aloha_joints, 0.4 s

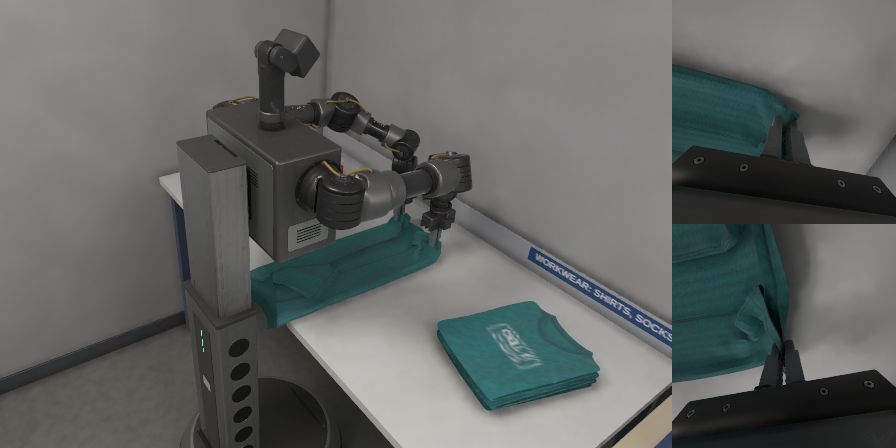R joints 87 2 -114 58 -68 9 58, 612 -94 51, 0 0 -100, 100 -1 0, 6. L joints 88 1 -116 57 -66 11 59, 618 90 51, 2 0 -100, 100 0 2, 7. Torso joints 786. Base. Camera -577 -1069 1046, 52 66 -53, 81 -59 6
[1.529, 0.018, -2.031, 0.999, -1.144, 0.187, 1.034, 0.07, 1.512, 0.038, -1.982, 1.005, -1.186, 0.165, 1.018, 0.05, 0.786, 0.000, 0.000, 0.000]

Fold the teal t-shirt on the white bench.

[1.617, 0.139, -1.932, 1.357, -1.189, -0.004, 1.230, 0.07, 1.595, 0.152, -1.888, 1.350, -1.236, -0.009, 1.215, 0.00, 0.786, 0.000, 0.000, 0.000]
